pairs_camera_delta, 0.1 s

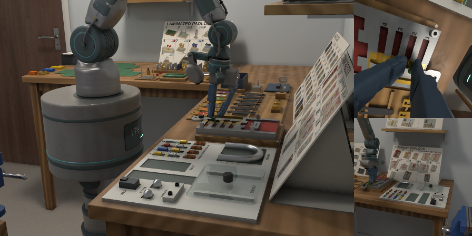R 115 -14 1298, -8 94 32, -94 -18 28, 13. Base. Camera 423, -3 -96 -29

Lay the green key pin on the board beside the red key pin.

position x=-7 y=+5 z=+2 rotation rx=+2.6 ry=-2.3 rz=+7.3 | base forward=+0 left=+0 turn_left=+0.0
